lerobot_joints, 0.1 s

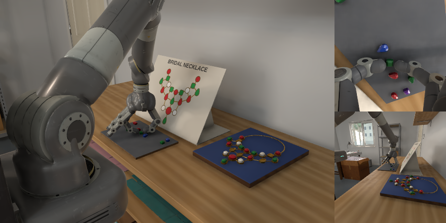R joints -17 51 31 89 -43 57 -106, 519 392 815, -6 3 -100, -85 52 7, 15, tips 0 -20 158, 30 125 157, 0 18 160, -30 124 157. Torso joints 726. Camera -102 -517 1324, 60 71 -36, 76 -65 -3
{"j1.pos": -17.3, "j2.pos": 51.4, "j3.pos": 31.1, "j4.pos": 89.4, "j5.pos": -42.6, "j6.pos": 56.7, "j7.pos": -106.2, "grip.pos": 10, "thumb_x.pos": 0.0, "thumb_y.pos": -20.5, "thumb_z.pos": 157.9, "index_x.pos": 30.3, "index_y.pos": 124.6, "index_z.pos": 157.0, "middle_x.pos": 0.0, "middle_y.pos": 18.1, "middle_z.pos": 160.5, "ring_x.pos": -30.3, "ring_y.pos": 124.5, "ring_z.pos": 157.3, "t1.pos": 725.8}

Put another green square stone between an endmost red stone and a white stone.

{"j1.pos": -17.4, "j2.pos": 51.4, "j3.pos": 31.1, "j4.pos": 89.4, "j5.pos": -42.6, "j6.pos": 56.7, "j7.pos": -106.2, "grip.pos": 7, "thumb_x.pos": 0.0, "thumb_y.pos": -16.5, "thumb_z.pos": 157.9, "index_x.pos": 30.3, "index_y.pos": 124.8, "index_z.pos": 157.0, "middle_x.pos": 0.0, "middle_y.pos": 13.1, "middle_z.pos": 160.4, "ring_x.pos": -30.3, "ring_y.pos": 123.8, "ring_z.pos": 157.6, "t1.pos": 725.8}
